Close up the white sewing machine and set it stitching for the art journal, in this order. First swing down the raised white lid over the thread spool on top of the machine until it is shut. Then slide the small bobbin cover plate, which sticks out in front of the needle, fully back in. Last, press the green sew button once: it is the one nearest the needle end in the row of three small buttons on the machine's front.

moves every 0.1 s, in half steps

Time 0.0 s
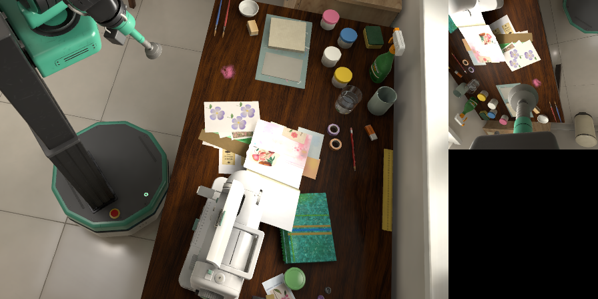C566 R468711408539590517413530539040e393606442

R502500500
R506504490498504500500
R513508477496508501500
R522514460494512499500
R528518444490518500500
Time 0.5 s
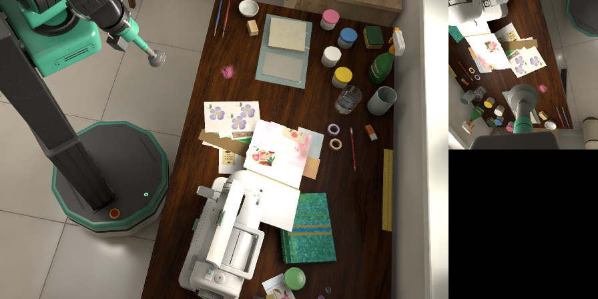C566 R471713402540591511416532545040e395606440

R535522428486522501500
R541528417484524502500
R544530412482524502500
R546530412482522502500
R546528412484518502500
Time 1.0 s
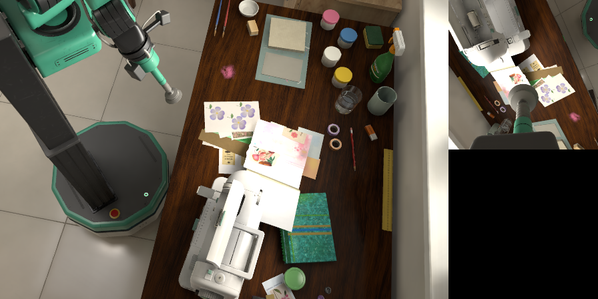C566 R482721379538592489426537556040e409606427

R544528412484516502500
R541530411484516500500
R542530413485514499500
R542528413488512501500
R544528412489510498500
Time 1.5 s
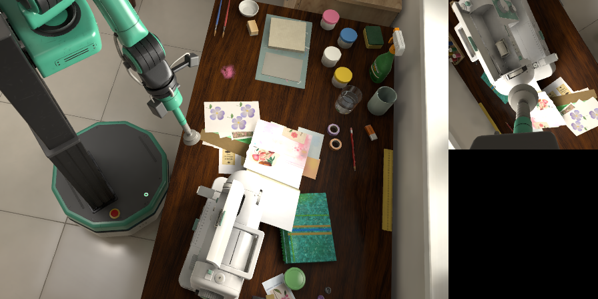C566 R494729354535590474433544561040e426611412

R542530413489510498500
R540530413491508498500
R537526420493506497500
R532522431493504497500
R525516447493504497500
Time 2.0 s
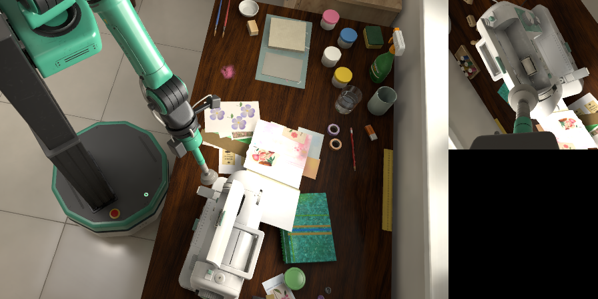C566 R505736333534588466438548562040e439622398

R516512463495502497500
R510506479
hold
hold
hold
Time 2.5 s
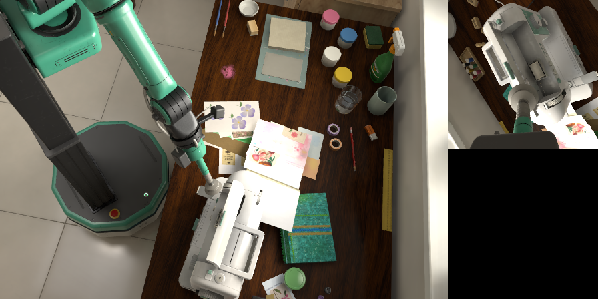C566 R507737328535587465439550561040e441625395

hold
hold
R499498504
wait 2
R502500502
R516502496498500498500
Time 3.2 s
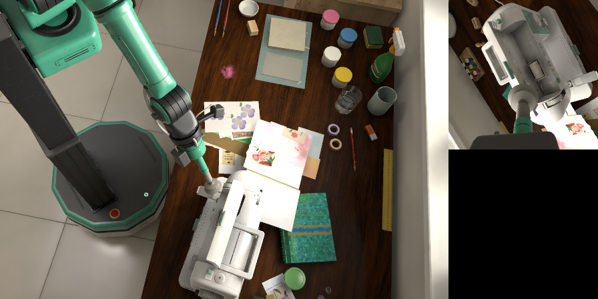C566 R507737329535587465439550561040e441625395

R530504489497498497500
R549508481497496497500
R564512475495496497500
R571516471495496495500
R572518473494494493500
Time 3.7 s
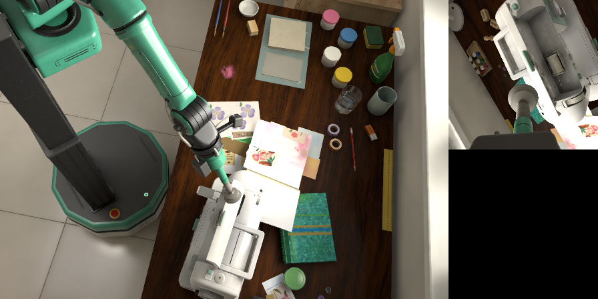C566 R521740323539585463438553558040e448634391

R555528479
R534538488497498495500
R514546497
R496546501497500497500
R477534505498502498500
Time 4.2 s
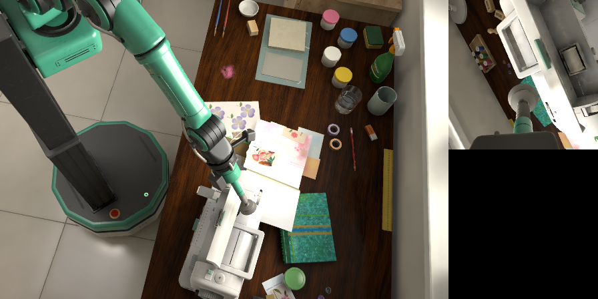C566 R529751320542582462439557555040e455645386

R463520508
R457514510500504500500
R454520515
R462528515500504502500
R468536513
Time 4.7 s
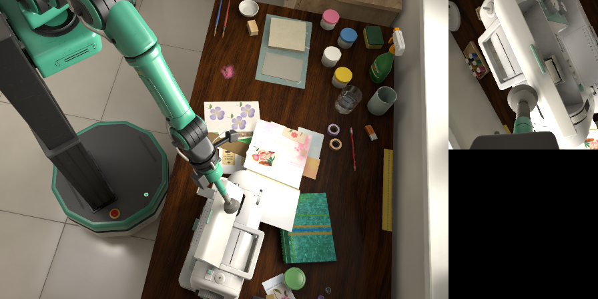C566 R519758322541582461441557557040e452643386

R474540510500502502500
R481542506
R489542505
R497538503
R500526502
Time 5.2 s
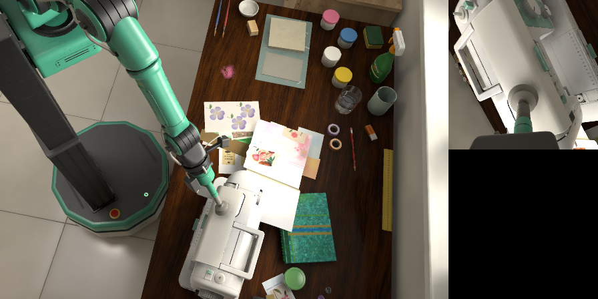C566 R515769323540583461441556558040e454649383

R502518502
R504512501
R502512502
R502514500
R502514500
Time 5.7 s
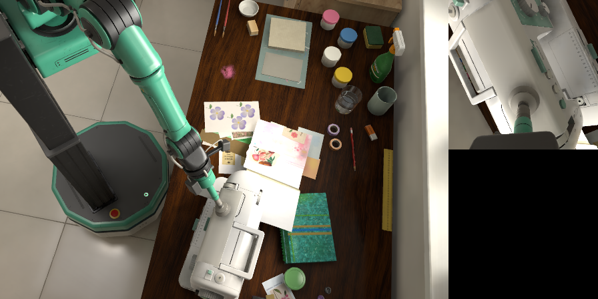C566 R516774323540583461441556558040e455653382

R500510502
hold
hold
hold
R490490510
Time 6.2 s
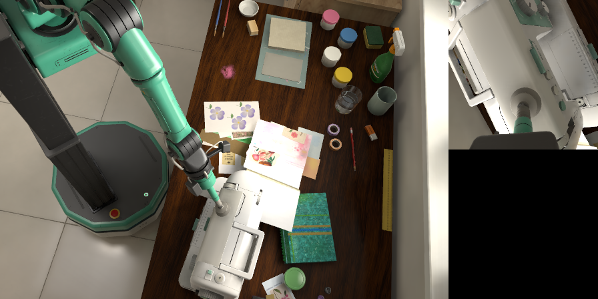C566 R515775323540583461441556558040e455654382

R478478521
R467474534500500502500
R459478544
R453502554500500500500
R452530560500498498500
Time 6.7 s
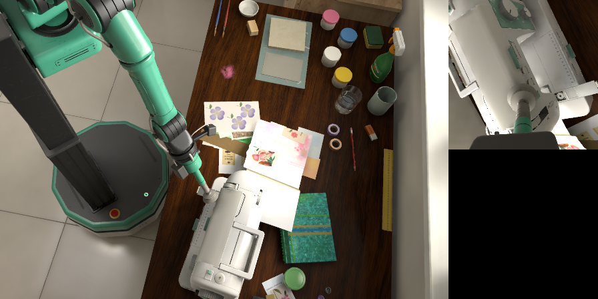C566 R505772334540583461440556558040e452645386

R452548566500498498500
R450558571497496497500
R452566568497494497500
R455576564500494498500
R463584554500490498500
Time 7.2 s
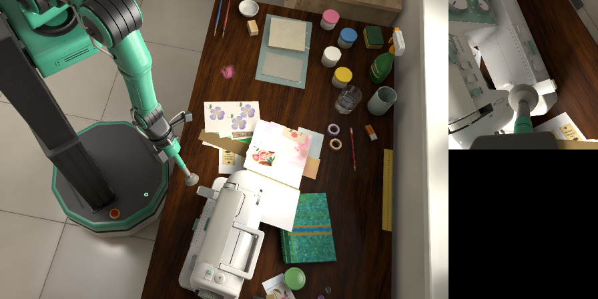C566 R492791351543582462439558554040e455654385

R473592543498486498500
R484600530500484498500
R494602520500482498500e507604470
R499594513500482498500
R501580506500484500500
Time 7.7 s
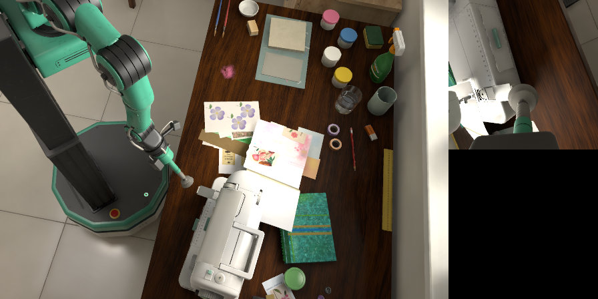C566 R489818357550581469432559543040e457681378

R503560503500488500500
R503540503500492500500
R500520502
hold
hold
R500498502
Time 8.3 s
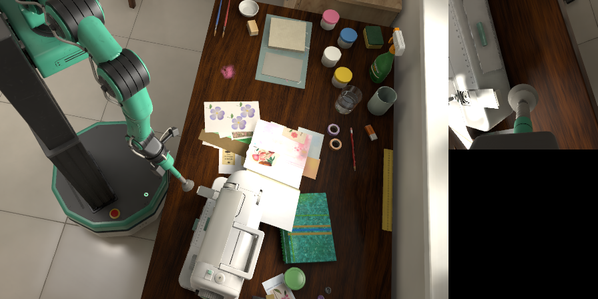C566 R490825357551581471429559540040e455691377

R502498502
R511498495
R520500489
R522504489500498500500
R524506488
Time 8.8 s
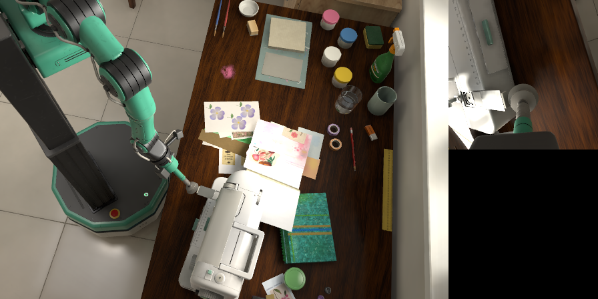C566 R494826355551581472429558539040e456691377

R526504488
R534500486
R538498485
R538500485
R532502487
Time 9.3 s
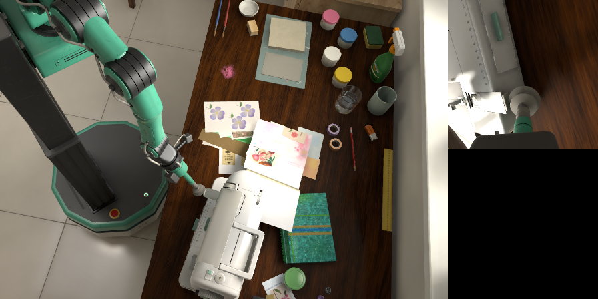C566 R501827353551581472429558539040e458693379

R524504488
R520504489
R519504492
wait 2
R509496494
hold
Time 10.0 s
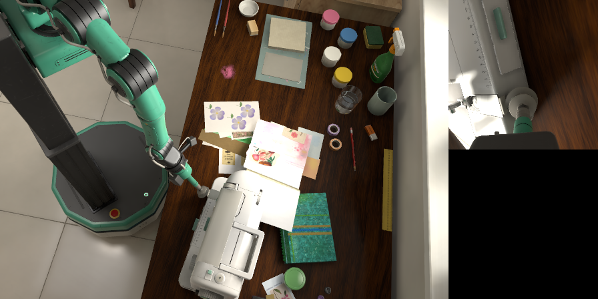C566 R504829352551581472429558540040e459695380

R507494494
R500482498
R488468503
R480452502
R475442499
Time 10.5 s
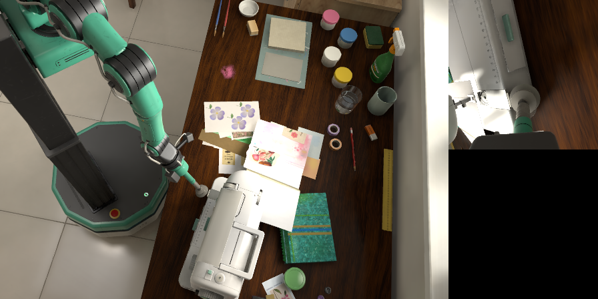C566 R501821352552581472429559539040e458689379

R482432486
R494422466
R502414456
R504414456500500500500
R510420461
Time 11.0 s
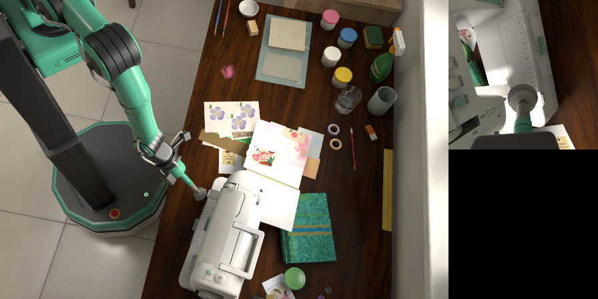C566 R500799342552581471429559539040e453669375

R512432471
R514448480
R512464489
R509480496500500498500
hold
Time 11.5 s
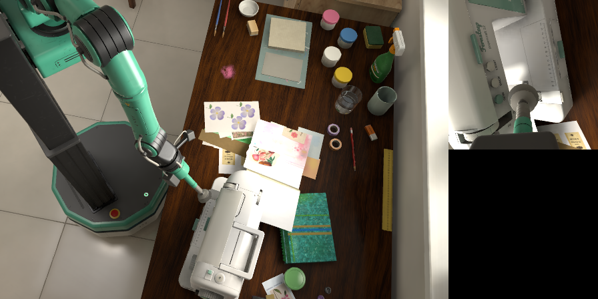C566 R503789338552580471430559539040e451659377

hold
hold
hold
R510500498
R519500494
R523500493498502500500
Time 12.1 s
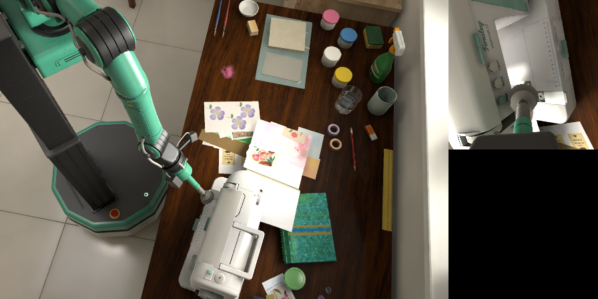C566 R505789337552580471430560539040e452659377

R523502493
R520504496500500498500
R514508497
R511510493
R511510493
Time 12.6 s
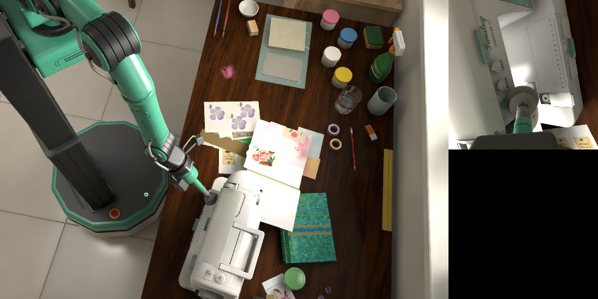C566 R509792335553580471430560540040e454663377

hold
hold
hold
hold
R506498499
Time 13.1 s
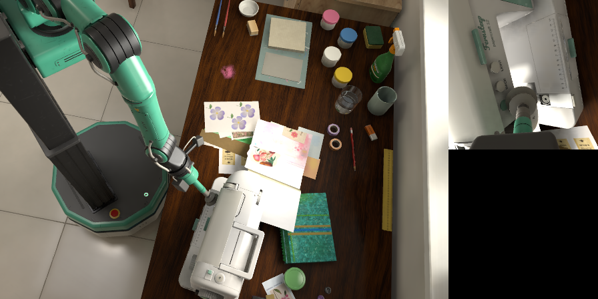C566 R509792335553580471431560540040e454664377

hold
R502494500
R493484504
R480470511498502502500
R463456517500510502500
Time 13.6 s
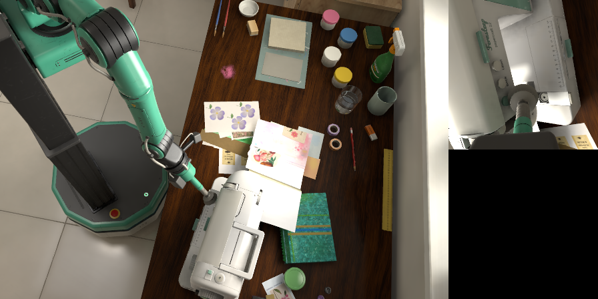C566 R506788336552580470431560540040e453660377

R448446524502516502500
R435438531503522503500
R433434532503526505500
R441442530503526505500
R450452524503522503500
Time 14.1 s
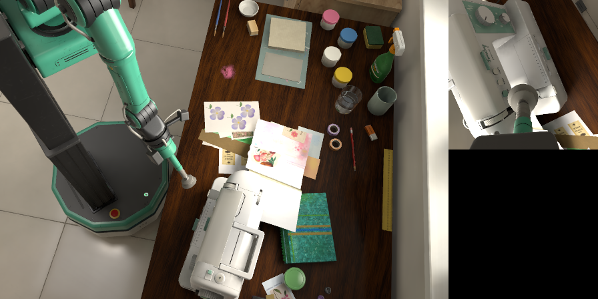C566 R490772344542582462440557556040e447641385

R463464517501516504500
R476476512501510504500
R489488507500506502500
hold
hold
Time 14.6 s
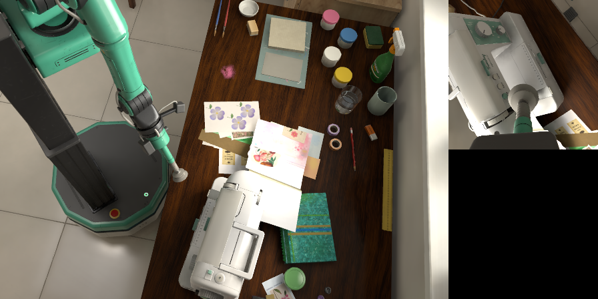C566 R485768346538583459443556560040e444635390

hold
hold
hold
R502500500
hold
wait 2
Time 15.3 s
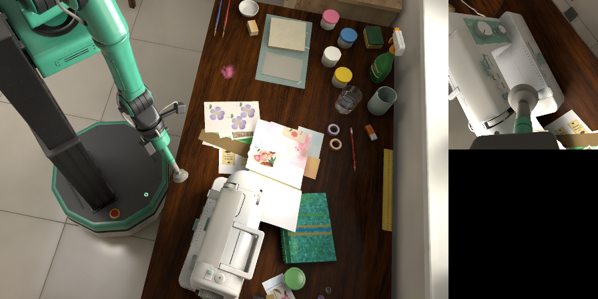C566 R485768345538583459443556560040e444635389

hold
hold
hold
hold
hold
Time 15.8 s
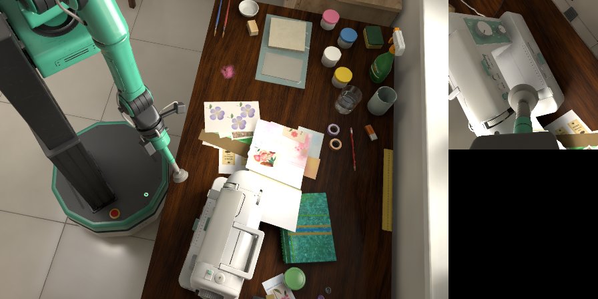C566 R485768345538583459443556560040e444635389

done
